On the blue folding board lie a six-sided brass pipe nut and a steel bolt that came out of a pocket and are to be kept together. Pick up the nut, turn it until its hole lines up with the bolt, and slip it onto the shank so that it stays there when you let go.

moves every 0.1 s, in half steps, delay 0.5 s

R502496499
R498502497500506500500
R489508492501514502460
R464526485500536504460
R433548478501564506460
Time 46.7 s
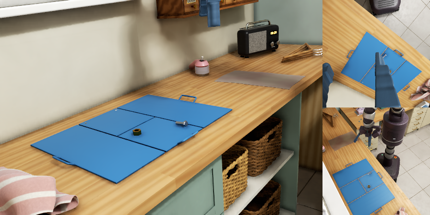C520 R537534506500600500508500400116e585422496

R408566474500584509460
R395576472499598514460
R394576474498604517471
R397578475495604516500
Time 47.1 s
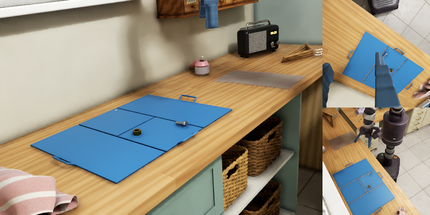C520 R533537505500600500494500400103e582425495

R393578477494604517500
R396578478491606521500
R397578479489606522500
R404578480488604520500
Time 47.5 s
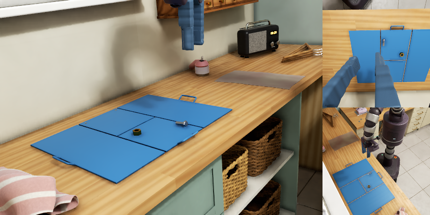C520 R512553500495600502432498427034e564440488

R413576480486598519500
R416570480487594521500
R437558485489570517500
R464552488493544513500
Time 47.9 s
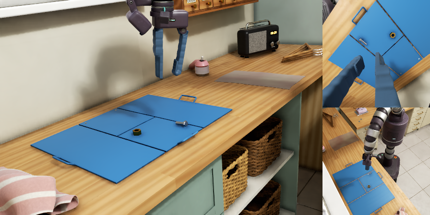C520 R489571495487599504401488497034e549460484

R484536495498522508500
R495520498
R500506500500500504500
hold
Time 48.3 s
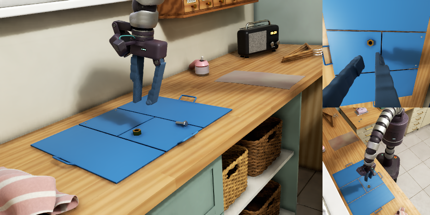C520 R473587491481598506421482559034e540481481

hold
hold
hold
hold
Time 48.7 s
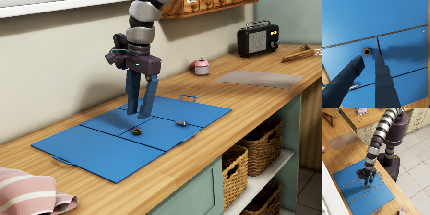C520 R471593491479598506428480566034e538486480

hold
R502494499
hold
R502494499
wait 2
R503508496
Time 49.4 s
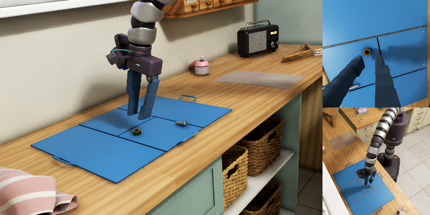C520 R471593491478597506428480566034e539486480

R502520495
R501534493500498500500
R500538496
R501540497
R502534499
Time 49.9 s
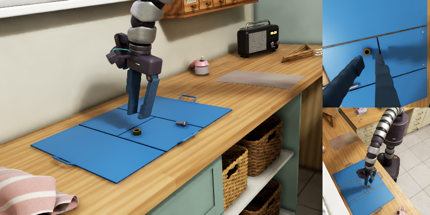C520 R471594491478597506428480566034e539486480

R502522499
R502510499
R504502495
R508500493501500502485
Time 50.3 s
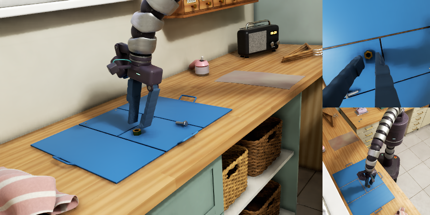C520 R470602490479598506427480565034e537493480

hold
R505500497500500500500
hold
hold
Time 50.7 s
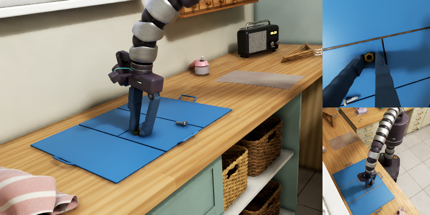C520 R470606490478597506427480565033e537496480

R502498499500500500493
R502498499500500500504
hold
hold
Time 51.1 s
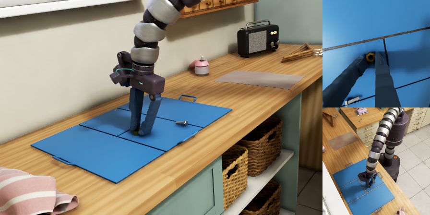C520 R471606489478597506427479565025e538496479

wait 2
R502484499
R503470501
R505456502501494502500
R507454501500486504500
R511464503498470513500
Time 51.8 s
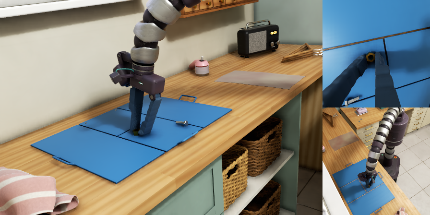C520 R471606489478597506427479565025e538496479

R519480505498456517500
R522490511500454521500
R519490510504460519500
R520492507507464517500
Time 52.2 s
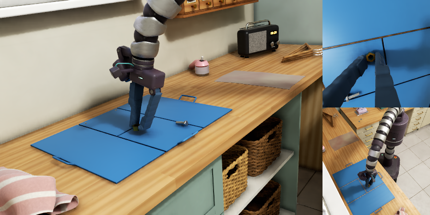C520 R472600489476597506425478563025e539488480

R517490506509466516500
R517490506511468515500
R517494506514472513500
R518496504517476511500
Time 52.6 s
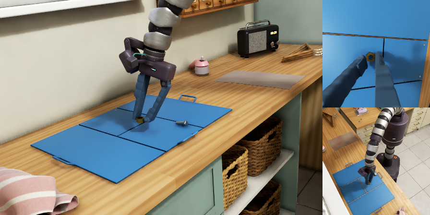C520 R475596491463593497414467539025e546480488

R517494502518476513500
R514490504518476513500
R517492506521474513500
R526496510534470516500
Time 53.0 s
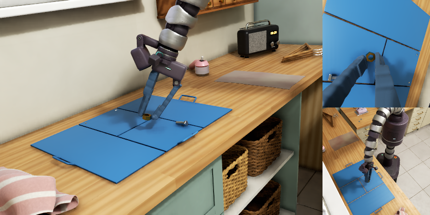C520 R478595493453588492412455515025e552478494

R535500510548464517500
R535496506558462518500e539520504
R530494509566464516500e520520491
R532498512570466511500e497526474
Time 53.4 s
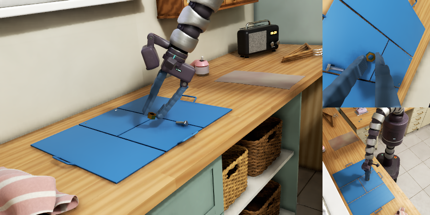C520 R481594494446584494416446493025e560480497

R532502512576470506500e475528443
R535504513580474504500e463538417
R526504510558484502500
R515498506535494501500
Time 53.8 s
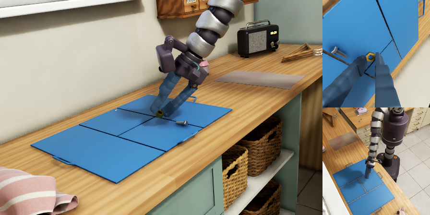C520 R488594496436576508431446452025e569484499

R508498502516500500500
R504500500
hold
hold
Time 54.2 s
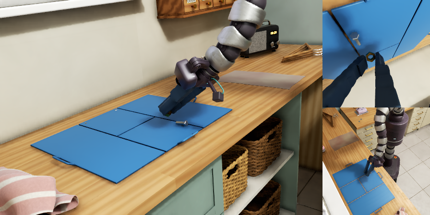C520 R494595498428563530448481417025e565490487

R501506502500498500500
R502514503500496500500
R502520503
R502522503498498501500
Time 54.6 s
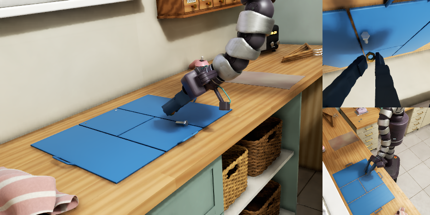C520 R495595499428559536449490415025e563492483

R501520502
R503514501
R505508497
R507504496
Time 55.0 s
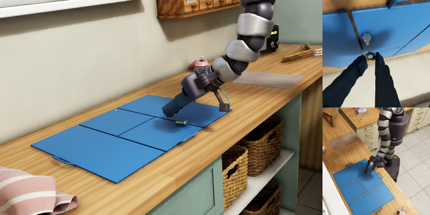C520 R495598499427559535450490414025e563495484

R508504493
R508506493
hold
R503504498500500500511
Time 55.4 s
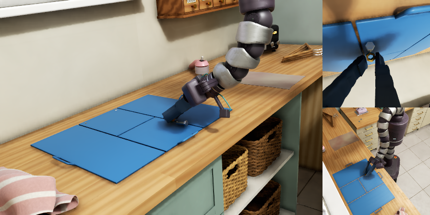C520 R495602500427559534451489414025e562498483

R502502499
hold
hold
hold
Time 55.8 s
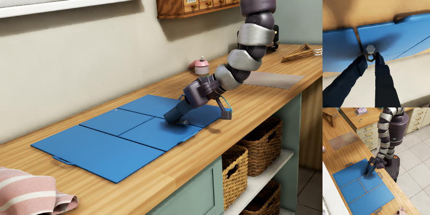C520 R496603499427559534451489414025e562499482

R500496500
R498496497
hold
hold
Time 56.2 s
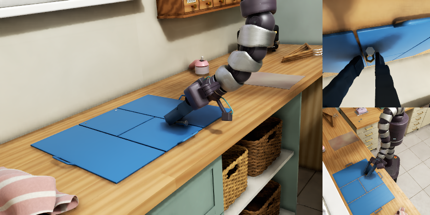C520 R496603498427559535451490414035e562499482

hold
R502484499
R502470499
R504456500496500497500
R507454496493498495491
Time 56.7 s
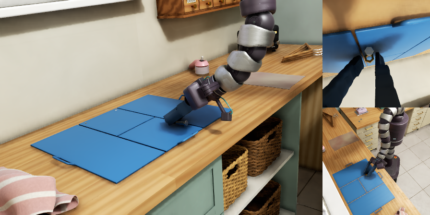C520 R496603498427559535451490414036e562499481

R510466494485498485500
R519488489476498477500
R523494485467498470500
R527496483463496466500
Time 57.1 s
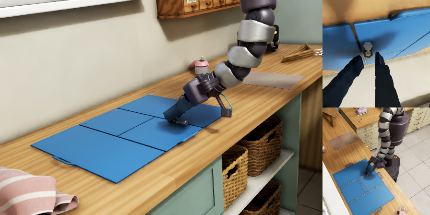C520 R496598498427560534451489414036e563494483

R530498481461496462500
R530496481461496462500
R523494480462496464500
R524498477462496464500
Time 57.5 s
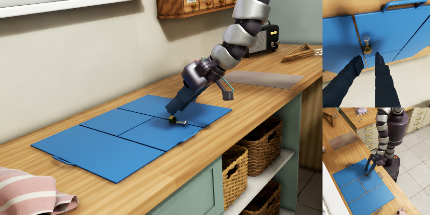C520 R500595496437574523449483416036e566480490

R525496479464496468500
R526498481466498468500
R522498486476498477500
R511498491485498485500
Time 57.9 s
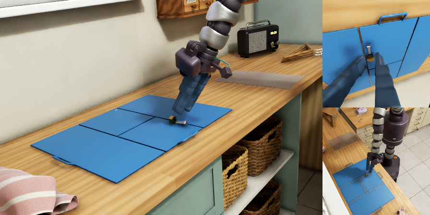C520 R506595492459591499445474421027e562468494

R508496493
hold
hold
R500496500498500501500
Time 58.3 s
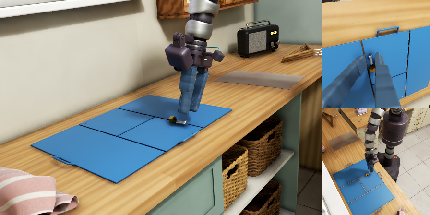C520 R510595488479596479439471426027e557469498

hold
hold
R498504497
R496516493
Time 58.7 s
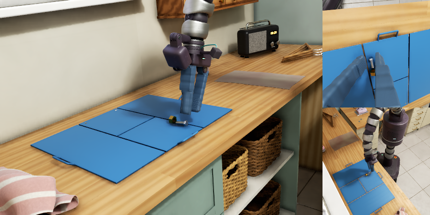C520 R511595488482595476439470427027e556469500

R496528493
R499534494
R502534495
R503530496
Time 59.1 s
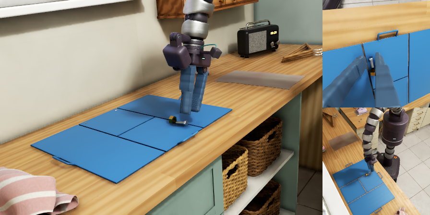C520 R511596488482595475439469427027e556470501

R502522499
R503514498
R504508500
R505510502500498500495
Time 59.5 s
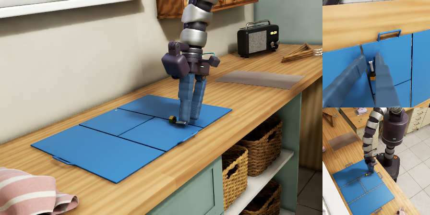C520 R510603487482595475439469427027e554477500

R505510502
hold
R503506496
R503506496498500501492
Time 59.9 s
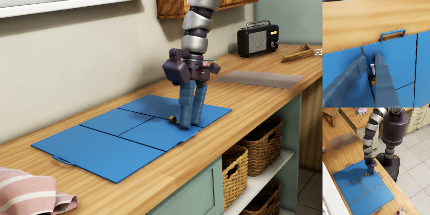C520 R510606487482595476439470427026e553479500

hold
hold
hold
hold
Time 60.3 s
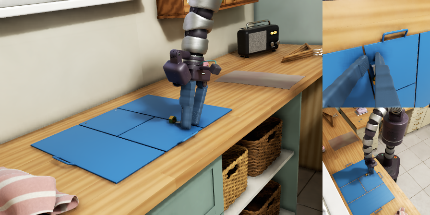C520 R511607488482596476439470427020e553480501

hold
R499500498502500503500
R498498501504500507500
R497496506509498511500
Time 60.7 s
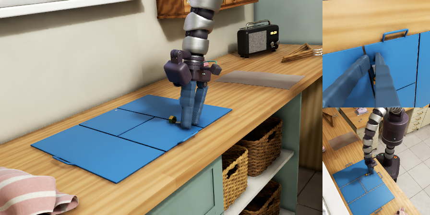C520 R511607488481595476439470427017e553480501

R496496509511498512500
R495496507508500510500
R498498505506500506500
hold
hold
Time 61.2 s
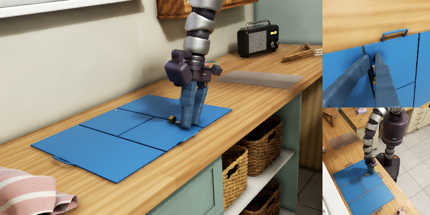C520 R510607488478595478440469426017e555479501

R503500501500504500500
R501502502501506502500
R499502503
R494502506
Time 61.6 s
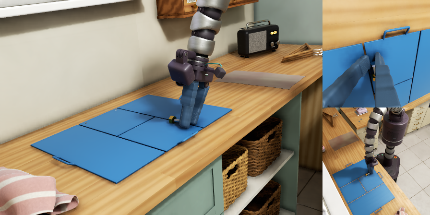C520 R509606489473595482443469424017e556478500

R488502511
R483502514
R484502513
R484502513
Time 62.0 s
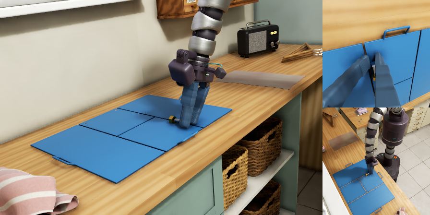C520 R509606490472594483441469425017e557478500

R484502513
R487504510
R491504505
R493506504
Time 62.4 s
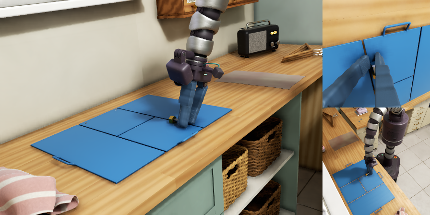C520 R507607492472595483441469425017e555479501

hold
R497506502503500501513
R497506502
hold
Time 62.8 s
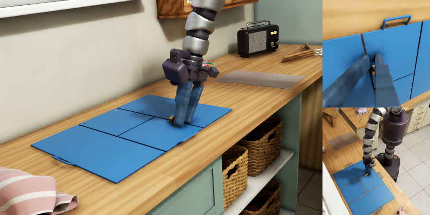C520 R505607494473595483441469426017e554480502

hold
R504510507500500504500
hold
hold
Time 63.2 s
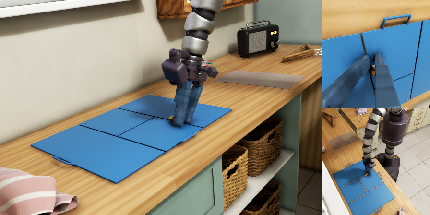C520 R505607494473595483441470425018e554480501

hold
hold
hold
R504510507
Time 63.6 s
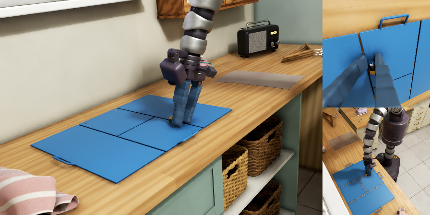C520 R504606493472595484440470426024e554479501

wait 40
R502506503
R499502503
hold
R502504503
hold
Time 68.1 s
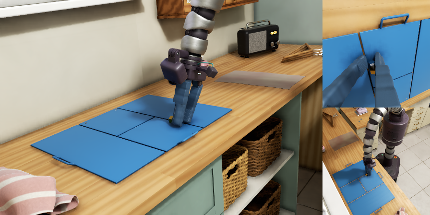C520 R504606493472595484440470426025e554479501

hold
R502490503
R502472503
R502452503
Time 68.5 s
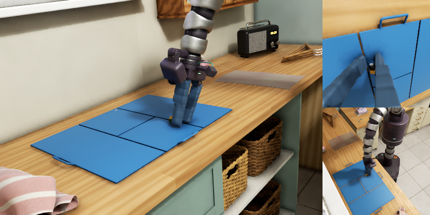C520 R504606493472595484440470426027e554479500

R509436500500500500540
R530432500500500500540
R551428501500500500540
R569420501499500498540
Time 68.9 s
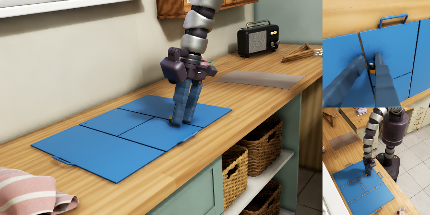C520 R504604493472595484441469426030e555477501

R572418501501498497540
R557438500501498497533
R534464499
hold
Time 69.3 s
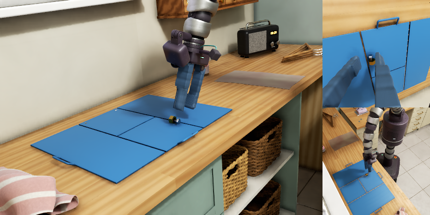C520 R509590494470594484441469426063e562463501

R504494500
hold
hold
hold
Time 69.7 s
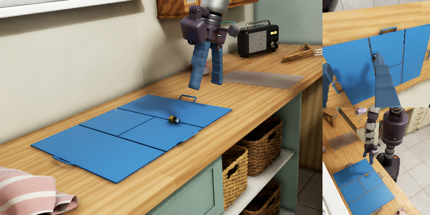C520 R520577494470594484441469425116e572450502

hold
hold
hold
hold
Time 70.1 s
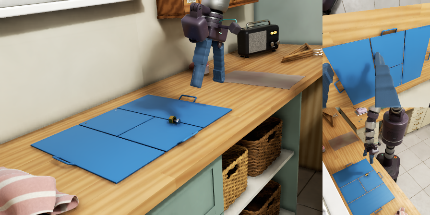C520 R521577494471594484441469425116e572450501

hold
hold
hold
hold
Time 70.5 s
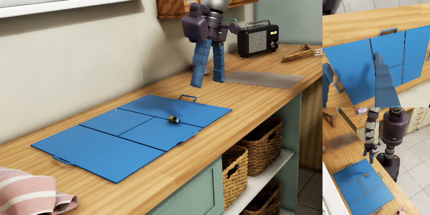C520 R521577494472594484441469425116e572450501

hold
hold
hold
hold
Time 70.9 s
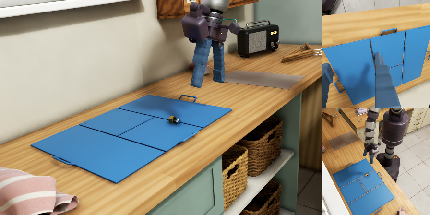C520 R521577494472594484441469425116e572450501

done
